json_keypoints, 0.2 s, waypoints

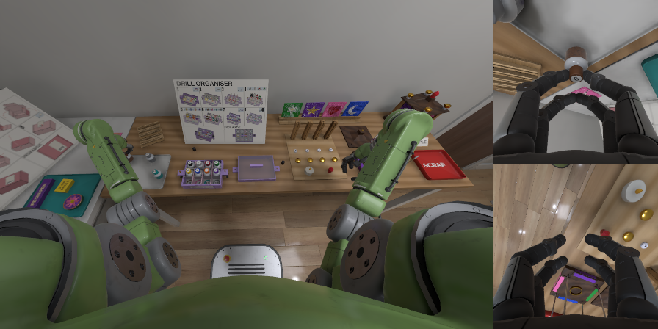R 408 -423 119, 0 0 -100, 88 48 0, 26, tips 18 -21 146, 18 21 147, -18 21 147, -18 -21 147. L 561 571 71, 35 36 -87, -71 70 0, 14, tips 18 15 146, 18 -15 146, -18 -4 142, -18 6 142. Base. Camera 102 0 685, 52 -1 -85, -2 -100 0
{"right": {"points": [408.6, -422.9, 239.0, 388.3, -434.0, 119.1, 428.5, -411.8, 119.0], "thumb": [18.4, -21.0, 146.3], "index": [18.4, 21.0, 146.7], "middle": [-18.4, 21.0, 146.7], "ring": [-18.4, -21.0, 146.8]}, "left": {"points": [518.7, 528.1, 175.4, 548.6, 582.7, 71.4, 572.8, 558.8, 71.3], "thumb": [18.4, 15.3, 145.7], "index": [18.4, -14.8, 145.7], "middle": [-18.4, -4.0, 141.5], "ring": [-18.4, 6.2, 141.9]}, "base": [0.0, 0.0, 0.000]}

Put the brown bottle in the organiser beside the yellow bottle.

{"right": {"points": [408.4, -423.2, 239.0, 388.1, -434.2, 119.0, 428.5, -411.9, 119.0], "thumb": [18.4, -21.4, 147.1], "index": [18.4, 21.5, 146.8], "middle": [-18.4, 21.5, 146.8], "ring": [-18.4, -21.5, 146.9]}, "left": {"points": [513.0, 504.7, 199.0, 547.1, 555.0, 95.1, 561.6, 541.3, 95.1], "thumb": [18.4, -5.8, 136.6], "index": [18.4, 15.3, 130.7], "middle": [-18.4, 14.0, 132.5], "ring": [-18.4, -11.8, 132.8]}, "base": [0.1, 0.1, 0.000]}
